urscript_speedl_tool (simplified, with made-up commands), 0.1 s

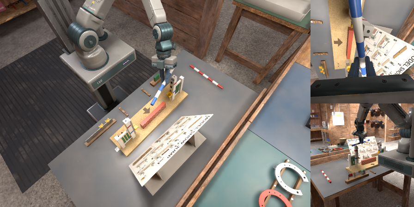R 27 650 501, 4 89 -45, 87 -26 -42, 14. Base. Camera 1686, -3 87 49, 100 3 0

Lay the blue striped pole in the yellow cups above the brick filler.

speedl(in_tool([-0.092, -0.126, 0.174, 0.18, -0.11, 0.50]), a=5)
rq_move(255)
set_base([0.000, 0.000, 0.00])
